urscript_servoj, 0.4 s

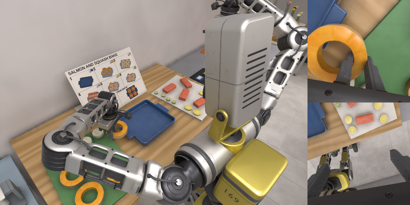R joints -5 138 37 82 -40 115 -157, 325 -325 424, 0 0 -100, 0 -100 0, 110. L joints 113 42 -117 102 -76 76 -95, 448 191 76, 0 1 -100, -50 87 1, 21. Torso joints 394. Base. Camera -89 412 755, 57 -50 -65, -64 -77 3
servoj([-0.0850, 2.4134, 0.6399, 1.4315, -0.7015, 2.0127, -2.7460]) # right
rq_move(0) # right
servoj([1.9670, 0.7263, -2.0391, 1.7789, -1.3195, 1.3345, -1.6638]) # left
rq_move(206) # left
set_torso([0.394])
set_base([0.000, 0.000, 0.0000])

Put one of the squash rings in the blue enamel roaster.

servoj([-0.0831, 2.4085, 0.6382, 1.4402, -0.7026, 2.0084, -2.7431]) # right
servoj([1.8988, 0.4360, -1.9759, 1.5868, -1.2708, 1.3181, -1.5649]) # left
rq_move(227) # left
set_torso([0.396])
